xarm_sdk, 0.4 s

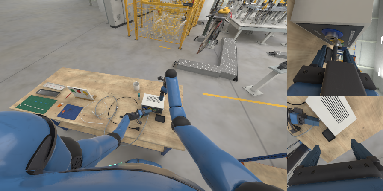R 634 -57 294, 1 1 -100, 87 -50 1, 94. L 585 56 66, 55 -80 -24, 0 -29 96, 54. Base. Camera 106 15 916, 62 12 -78, 20 -98 0
right.set_servo_cartesian([634.4, -57.3, 293.7, 179.7, -0.6, 60.0])
right.set_gripper_position(850)
left.set_servo_cartesian([584.6, 55.9, 66.2, 104.2, -9.5, 32.2])
left.set_gripper_position(487)
base.move(0.0, 0.0, 0.0)

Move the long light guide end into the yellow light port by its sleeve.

right.set_servo_cartesian([634.1, -57.3, 293.8, 179.7, -0.6, 60.0])
left.set_servo_cartesian([553.9, 92.8, 82.3, 104.1, -9.5, 32.3])
left.set_gripper_position(637)
